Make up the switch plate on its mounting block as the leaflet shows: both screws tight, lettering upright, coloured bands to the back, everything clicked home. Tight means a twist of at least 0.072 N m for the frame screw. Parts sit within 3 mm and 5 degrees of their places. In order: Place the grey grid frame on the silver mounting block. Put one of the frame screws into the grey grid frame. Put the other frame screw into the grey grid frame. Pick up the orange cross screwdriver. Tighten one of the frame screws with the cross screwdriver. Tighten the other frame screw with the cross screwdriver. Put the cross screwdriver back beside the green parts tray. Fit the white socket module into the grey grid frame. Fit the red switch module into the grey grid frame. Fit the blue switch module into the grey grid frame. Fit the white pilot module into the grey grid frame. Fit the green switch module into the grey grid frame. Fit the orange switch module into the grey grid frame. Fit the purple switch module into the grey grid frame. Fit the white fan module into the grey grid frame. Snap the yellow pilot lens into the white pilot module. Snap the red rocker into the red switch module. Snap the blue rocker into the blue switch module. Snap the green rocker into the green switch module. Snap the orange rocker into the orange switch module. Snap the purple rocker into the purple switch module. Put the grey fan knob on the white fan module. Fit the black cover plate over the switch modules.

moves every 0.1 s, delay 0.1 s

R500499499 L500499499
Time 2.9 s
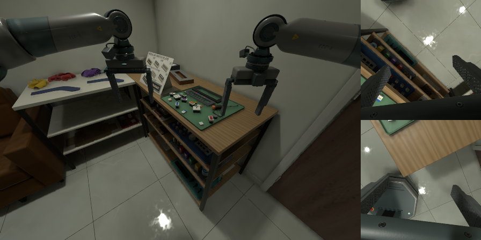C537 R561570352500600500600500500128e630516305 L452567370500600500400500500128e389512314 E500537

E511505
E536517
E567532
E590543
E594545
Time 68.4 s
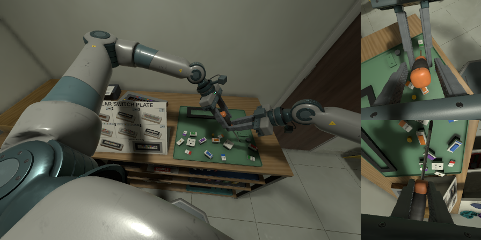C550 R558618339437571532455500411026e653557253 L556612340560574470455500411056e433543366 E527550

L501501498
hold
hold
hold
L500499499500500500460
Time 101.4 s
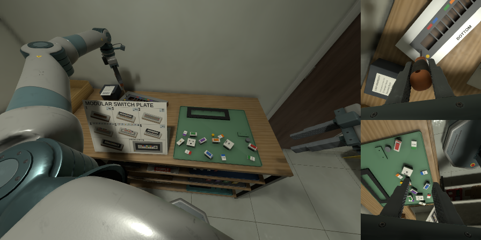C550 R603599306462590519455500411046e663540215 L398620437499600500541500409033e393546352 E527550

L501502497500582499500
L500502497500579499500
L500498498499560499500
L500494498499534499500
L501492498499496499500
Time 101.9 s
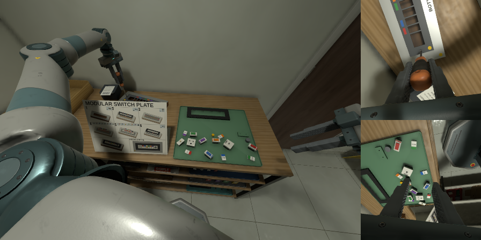C550 R603599306462590519455500411046e663540215 L398620436500600500448500415033e392547351 E527550

L501492498500462500500
L501493498500438500500e505495502
L500496498500426500500
L500498499500422500500
L501499499500421500500
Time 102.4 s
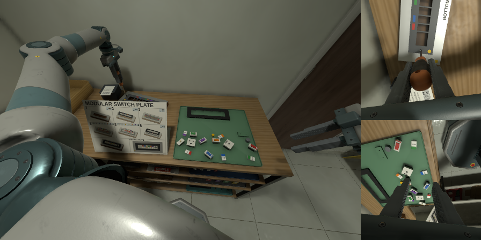C550 R602599305462590519455500411046e663540215 L398619436500600499502499400033e393546351 E527550

L501499499500420501500
L500498498500420501500
L500498498501420501500
L500498498501420500500
L500498498501420500500
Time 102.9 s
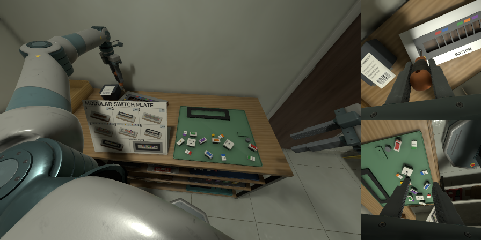C550 R602599305462590519455500411046e663540214 L398619436500600500588500453033e393546351 E527550

L500498499500420500500e506498503
L500499499500420500500
L500498499500420500500
L501498498500420500500
L500498497500420500500
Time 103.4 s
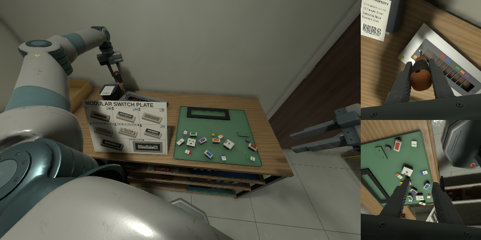C550 R602599305462590519455500411046e663540214 L398619436500600500577500563033e392545351 E527550

L500498497500420500500
L500498498500420500500e505497504
L501498498500420500500
L501498498500420500500
L501499498500420500500
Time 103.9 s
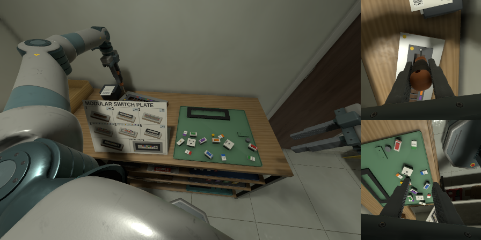C550 R603599305462590519455500411046e663540215 L398619436500600500492500600033e392545351 E527550

L500499498500419500500
L500499498500421500500
L500502498500439500500
L501506498500462500500
L501506498
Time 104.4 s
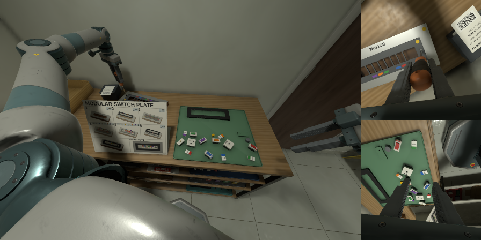C550 R602599305462590519455500411046e663540215 L398620436500600500413500549033e392545351 E527550

L501504498
hold
hold
hold
L500502499499524500500
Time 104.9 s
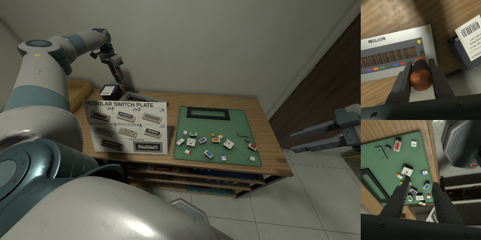C550 R603599306462590519455500411046e663540215 L398621436500600500408499540033e392545351 E527550

L500502499499548500500e506500502
L500502499499569500500
L500502498500577499500
L500502499500580499500
L500502499500581499500
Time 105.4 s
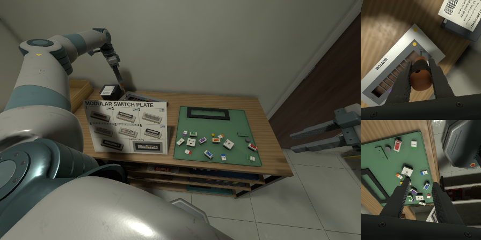C550 R602599306462590519455500411046e663540215 L398620436499600500463500593033e393545352 E527550

L500502499500581499500
L501502499500581499500
L501502499500581499500
L501502499500582499500
L501502499500582499500e503501501
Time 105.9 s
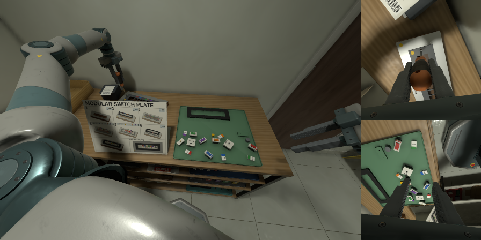C550 R603599306462590519455500411046e663540215 L398621437499600500563501578033e393546352 E527550

L501502498500582499500
L501502498500581499500
L501502498500581499500
L501502498500581499500
L501502498499582499500
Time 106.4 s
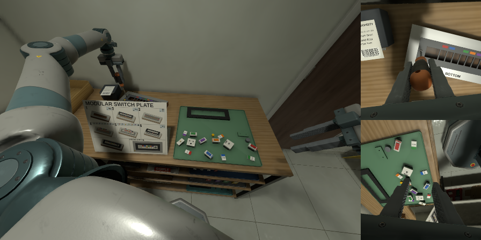C550 R603599306462590519455500411046e663540215 L398621437499600500600501493033e393546352 E527550

L501502498499582499500
L501502498499582499500
L501502498499581499500
L501502498499581499500e504501501
L501502498499581499500
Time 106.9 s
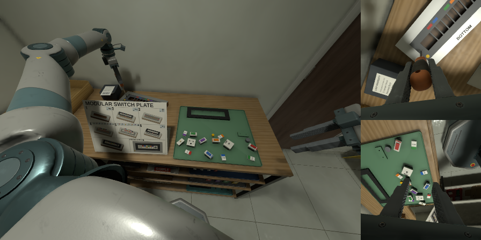C550 R603599306462590519455500411046e663540215 L398621437499600500541501409033e392547351 E527550

L500502498499582499500
L500502498499579499500
L500498498499560499500
L500494498499534499500
L501492498500496499500
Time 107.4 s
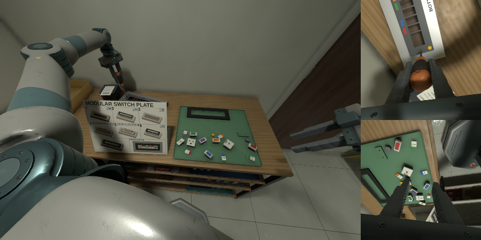C550 R603599306462590519455500411046e663540215 L398620436500600500446500416033e392547351 E527550

L500499498500493500500
hold
L500502498
hold
hold
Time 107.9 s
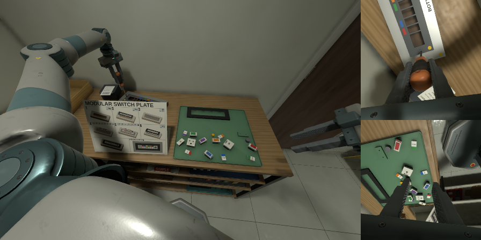C550 R602599305462590519455500411046e663540215 L398621436500600500451500413033e392548351 E527550

L500500499500508500500
L500502498500516500500
L500502498500522500500
L500502498500524500500
L500502498500518500500
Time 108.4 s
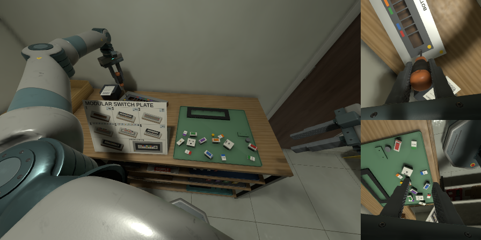C550 R602599306462590519455500411046e663540215 L398621437500600500439500421033e392548352 E527550

hold
hold
hold
hold
L500502499500497500500
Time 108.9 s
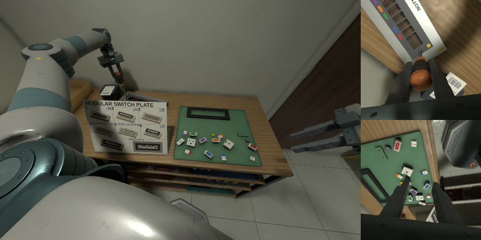C550 R603599306462590519455500411046e663540215 L398621437500600500430500429033e392548351 E527550

L500501499500493500500
L500499499500492500500
L500497499
L500495498
L500493498
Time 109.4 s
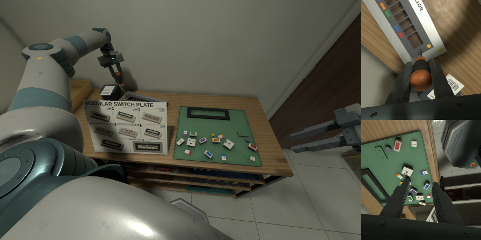C550 R603599306462590519455500411046e663540215 L398620437500600500435499424033e393548351 E527550

L500493498
hold
hold
hold
hold
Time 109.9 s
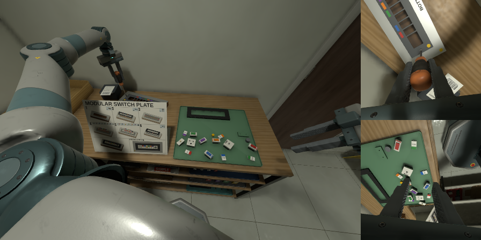C550 R602599305462590519455500411046e663540215 L398619436500600500435500424033e392547351 E527550

L503489497500496500500
L506481496500489500500
L514478493500473500500
L523483490500457500500
L530489487500445500500
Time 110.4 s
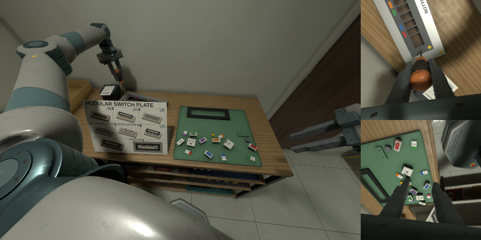C550 R602599305462590519455500411046e663540215 L401614435500600500453500412033e391545350 E527550

L533494486500438500500e497493497
L533496486500435500500
L534497486500434499500
L535497486500434499500
L535497486500434499500
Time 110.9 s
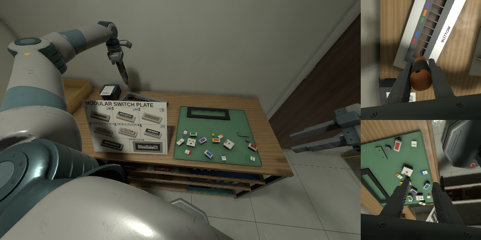C550 R602599305462590519455500411046e663540215 L412613431499600500527500404033e390543349 E527550

L535498486500434500500
L534498486500434500500
L534498486500434500500
L534498486500434500500e506495503
L534498485500433500500
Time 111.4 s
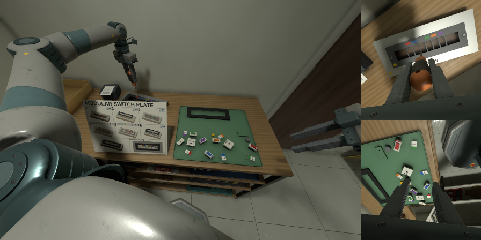C550 R602599305462590519455500411046e663540215 L425613426500600500591500459033e389543349 E527550

L535498485500433500500
L535499485500432500500
L535499486500432500500
L535499486500431500500
L535499486500431500500e512496507
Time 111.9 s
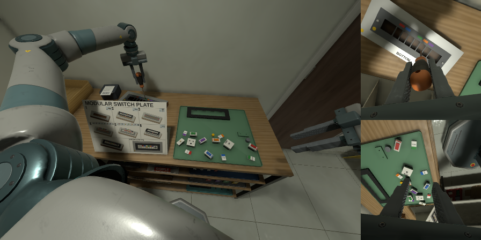C550 R602599305462590519455500411046e663540215 L439613421500600500589500546033e391541350 E527550

L536499486500431500500e514495508
L536499486500431500500e515493508
L535500485500431500500
L535501486500431500500
L531505487500439500500
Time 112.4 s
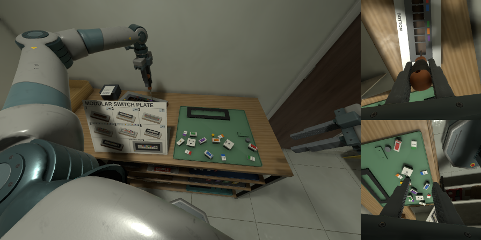C550 R602599305462590519455500411046e663540215 L453613417500600500517500598033e395540352 E527550

L524509490500451499500
L515510492500467499500
L508507495500481499500
hold
hold
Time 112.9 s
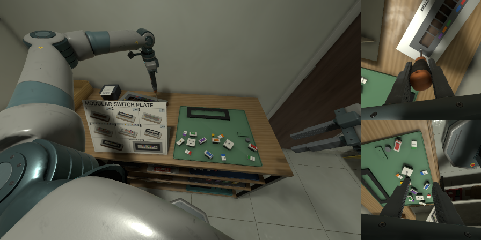C550 R602599305462590519455500411046e663540215 L460616414500600500464500593033e399540354 E527550

hold
hold
hold
hold
hold
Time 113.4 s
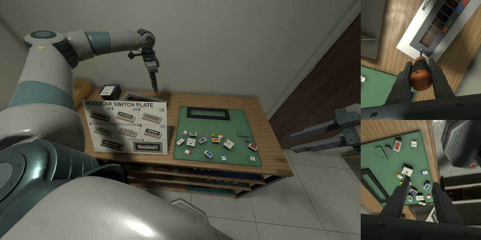C550 R602599305462590519455500411046e663540215 L461617414501600500462500593033e399540354 E527550

L499499499
hold
hold
L498502499500500501500
L498505499
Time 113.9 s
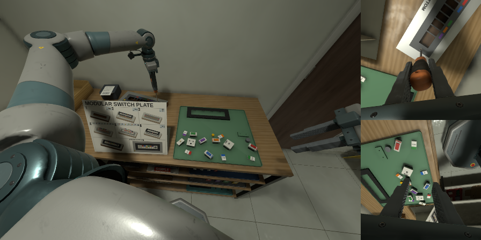C550 R602599305462590519455500411046e663540215 L460617414501600500462500593033e399540354 E527550

L498508499
L499508499
L500507499
L500505499500504500500
L499504499501523501500e505500503
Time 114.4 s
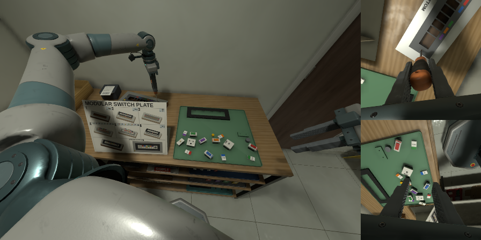C550 R602599306462590519455500411046e663540215 L460620414500600500463500593033e399542355 E527550

L499503499501546501500e502500501
L499502500501565500500
L499502500500575500500
L499502500500579500500
L499502500501581500500e500503500
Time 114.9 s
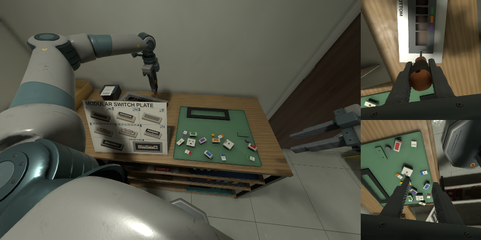C550 R602600306462590519455500411046e663540215 L460620414500600500528500596033e399542355 E527550

L499502499501581500500
L499502499501581500500
L499502500501581500500
L499502500500581500500e502503501
L499503500500581500500
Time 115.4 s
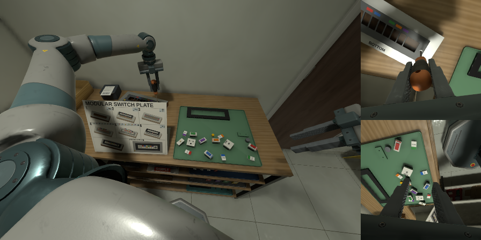C550 R602599306462590519455500411046e663540215 L460620414500600500599500511033e399543355 E527550

L500503499501580500500
L500503499501580499500
L499503499500581499500e502501501
L499503499500581499500
L500503499500581500500
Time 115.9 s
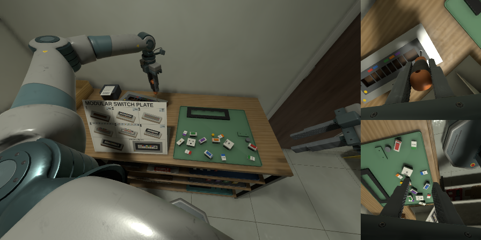C550 R602599306462590519455500411046e663540215 L460620414500600500566500425033e399544355 E527550

L500503498500581500500
L500503498500581500500
L499503498500581500500e503503502
L499503498500581500500
L499503498500581500500
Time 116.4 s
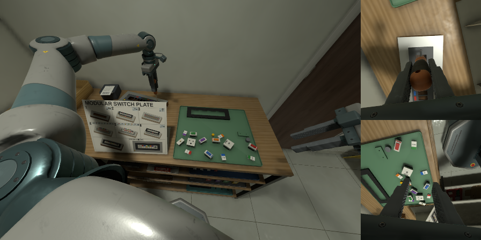C550 R602599306462590519455500411046e663539215 L460619414500600500466500406033e399544355 E527550

L499503499500581500500
L498502499499578500500e503503502
L498498499499559500500
L499494499500533500500
L499493498500495500500
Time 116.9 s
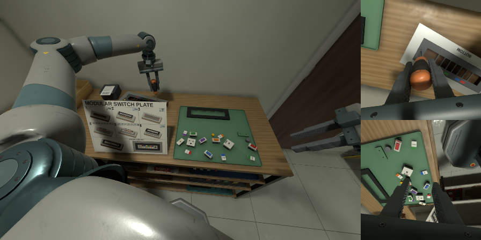C550 R602599306462590519455500411046e663540215 L460620414500600499403500475033e399545355 E527550

L499492498500462501500
L500494498500438501500e503496501
L501497499500426500500e504497502
L501499499500422500500
L500499500500421500500
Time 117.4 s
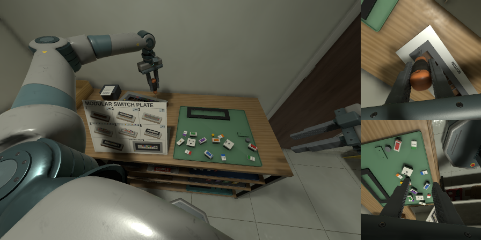C550 R602599305462590519455500411046e663540215 L460618414500600499440499420033e399544355 E527550

L500499500500420500500e503497501
L500498499501420500500
L500498499501420500500
L500498499501420500500
L499499499500420500500
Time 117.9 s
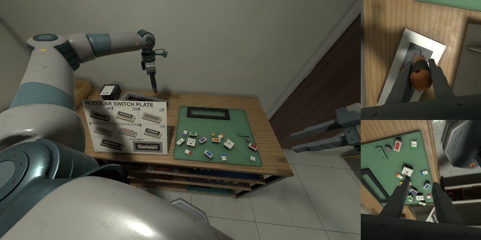C550 R602598305462590519455500411046e663539215 L460618414500600500531500405033e399542355 E527550

L499499499500420500500e502498501
L499499499500420500500
L500499499500420500500
L500500499500420500500e503497501
L500499499500420500500
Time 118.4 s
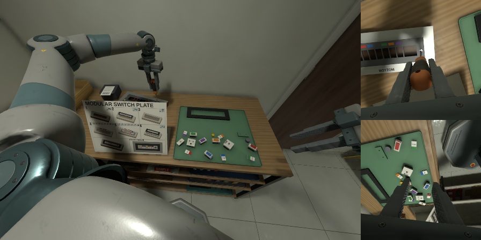C550 R602599305462590519455500411046e663540215 L460619414500600500598500481033e399543355 E527550

L499499499500420500500
L499498498500420500500
L499498498500420500500e504496502
L500498498500420500500
L500499499500420500500
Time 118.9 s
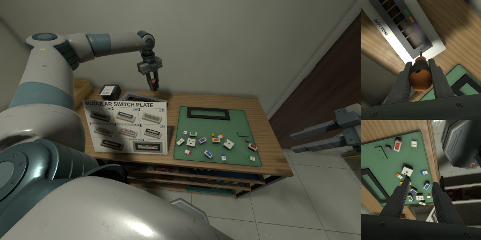C550 R602599305462590519455500411046e663540215 L460618414500600500564500577033e398542354 E527550

L500499499500420501500
L500499499500421501500
L499502498500439501500
L499506498500462500500
L499507498e504499502
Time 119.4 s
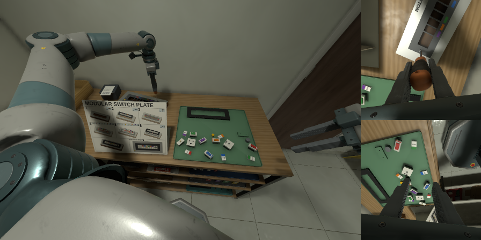C550 R602599305462590519455500411046e663540215 L460619414499600500468500595033e399541355 E527550

Le504499502
hold
hold
hold
hold
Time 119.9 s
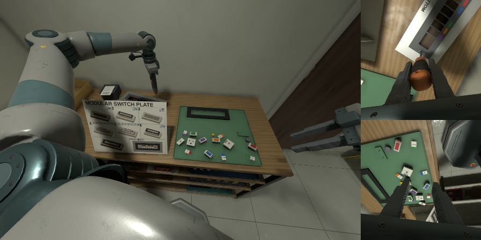C550 R602599306462590519455500411046e663540215 L460619414499600500462499593033e399540355 E527550

L500499499
L500494499
L501493499
L501494500
L501500499
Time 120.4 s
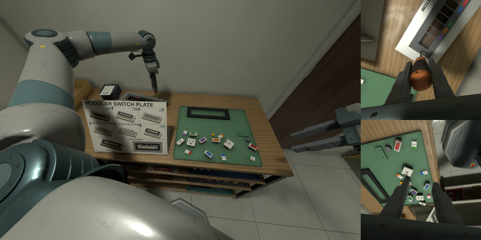C550 R602599305462590519455500411046e663539214 L460618414499600500462500593033e400539355 E527550

L500506498
L500507498
hold
L500501500
hold
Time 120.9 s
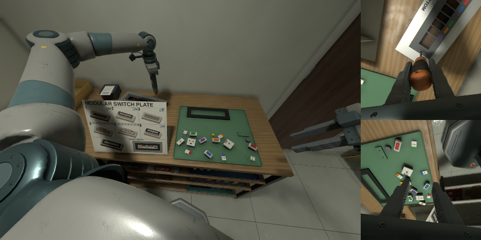C550 R602599305462590519455500411046e663539215 L460619414499600499463500593033e400540355 E527550

hold
L499501499501523500500
L498502499501547500500
L497502499501567499500
L498502499501576500500e499504500
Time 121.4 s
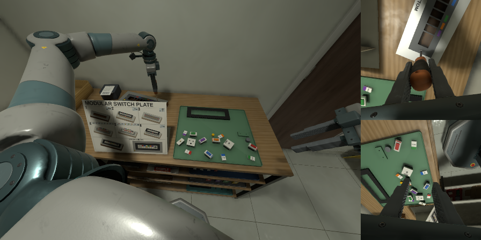C550 R602599306462590519455500411046e663540215 L460619414499600500488500599033e400541355 E527550

L498502500501579500500
L499502500501581500500
L499502500500581500500
L499502500501581500500e501503501
L499502500501581500500
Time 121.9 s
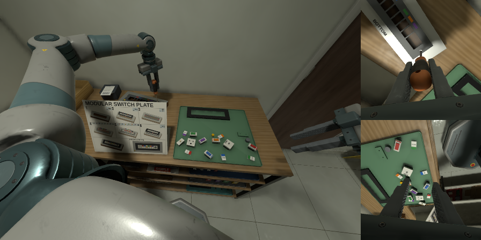C550 R602599306462590519455500411046e663540215 L460620414500600500580500560033e399543355 E527550

L499502499501581500500
L499502499501581500500
L500502499501581500500e503502502
L500503499500581500500
L500503499500581500500
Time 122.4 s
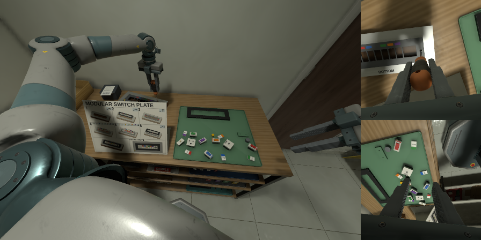C550 R602599306462590519455500411046e663540215 L460620414500600500591500459033e399544355 E527550

L499503499500581500500
L499503499500581499500e503503502
L499503499500581499500
L499503499500581500500
L499503498500581500500
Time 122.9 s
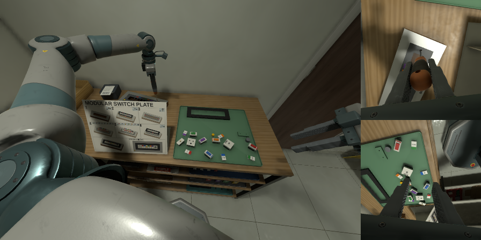C550 R602598306462590519455500411046e663539215 L460619414500600500497500400033e399543355 E527550

L499503498500581500500e503501502
L499503498500580500500
L499503498500580500500
L499502499500578500500
L499498499500560500500
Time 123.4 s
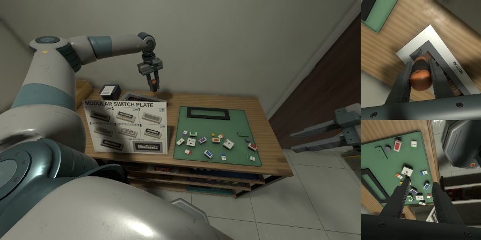C550 R602599306462590519455500411046e663540215 L460620414500600500411500454033e399544355 E527550

L499494499500534500500
L499493499500495500500
L499492499500461500500e504494502
L500495498500438500500
L500497498500427500500
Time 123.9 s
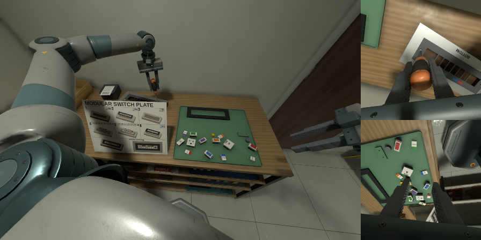C550 R602599305462590519455500411046e663540214 L460618414500600500409500459033e398544355 E527550

L500498499500423500500
L500499499500421500500
L500499500500420500500e504497502
L500499499500420500500
L500498499500420500500
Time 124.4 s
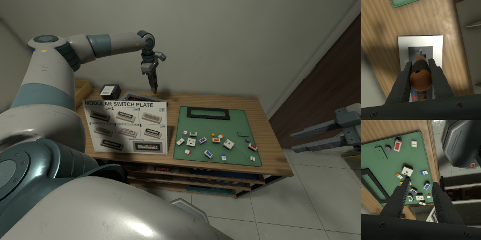C550 R602599305462590519455500411046e663540214 L460618414500600500488500401033e399543355 E527550

L500498499500420500500
L500499499500420500500
L499499499500420500500e502499501
L499499499500420500500
L499499499500420500500
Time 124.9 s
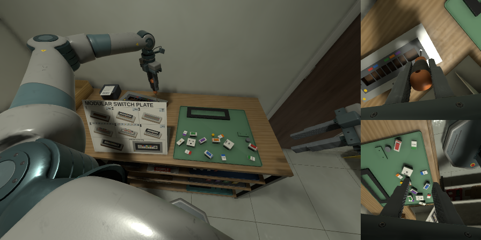C550 R602599305462590519455500411046e663540215 L460618414501600500587499451033e398543354 E527550

L500499499500420500500e504497502
L500499499500420500500
L500499499500420500500
L500498499500420501500e505496502
L499498498500419501500
